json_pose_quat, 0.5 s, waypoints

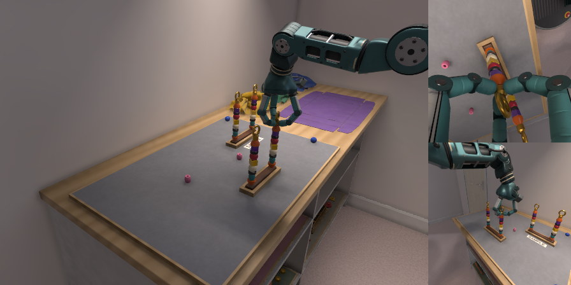R 588 -20 168, -12 16 -98, -60 77 20, 11, tips 0 -13 135, 12 7 135, -12 7 135. Base. Camera 260 738 510, 52 -73 -44, -81 -59 2
{"arm": {"position": [0.588, -0.020, 0.168], "rotation": [0.033, 0.325, -0.940, -0.096], "gripper": 0.011, "thumb": [0.000, -0.013, 0.135], "index": [0.012, 0.007, 0.135], "middle": [-0.012, 0.007, 0.135]}, "base": [0.000, 0.000, 0.000]}

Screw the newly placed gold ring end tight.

{"arm": {"position": [0.590, -0.020, 0.169], "rotation": [-0.018, -0.150, -0.983, -0.103], "gripper": 0.000, "thumb": [0.000, -0.008, 0.132], "index": [0.004, 0.002, 0.129], "middle": [-0.003, 0.002, 0.129]}}
